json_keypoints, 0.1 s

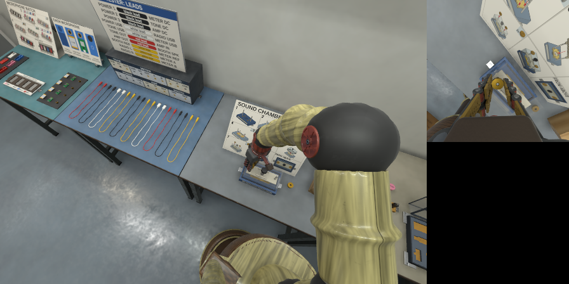R 414 296 116, 1 1 -100, 91 -41 0, 27. Base. Camera 30 237 986, 38 29 -88, 61 -79 0
{"arm": {"points": [413.2, 294.9, 235.7, 392.7, 305.2, 115.6, 435.6, 285.9, 115.8]}, "base": [0.0, 0.0, 0.000]}

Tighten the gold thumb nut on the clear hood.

{"arm": {"points": [412.4, 293.6, 235.9, 399.1, 310.5, 116.1, 424.8, 277.9, 115.8]}, "base": [-0.1, 0.0, 0.000]}
